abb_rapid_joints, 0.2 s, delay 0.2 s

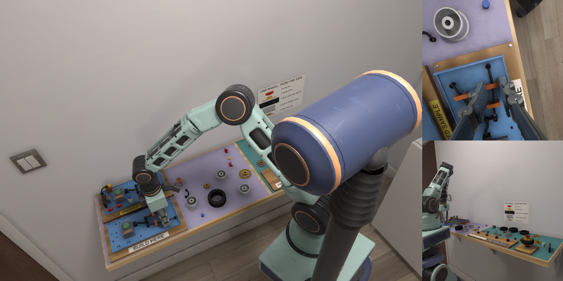R joints -3 40 39 100 -32 52 -14, 461 262 49, 0 -1 -100, -94 35 0, 24. Torso joints 354. Base. Camera -161 465 1005, 57 -43 -70, -68 -72 -11
MoveAbsJ [-3.3,40.5,38.7,99.5,-31.7,51.9,-14.0], vmax, fine, tool0;
g_MoveTo 23.6;
Set_torso [353.8];
Set_base [0.0,0.0,0.0];

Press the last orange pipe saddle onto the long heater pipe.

MoveAbsJ [-3.2,40.4,38.7,99.7,-31.6,51.7,-14.1], vmax, fine, tool0;
g_MoveTo 33.8;
Set_base [0.0,-0.1,0.0];
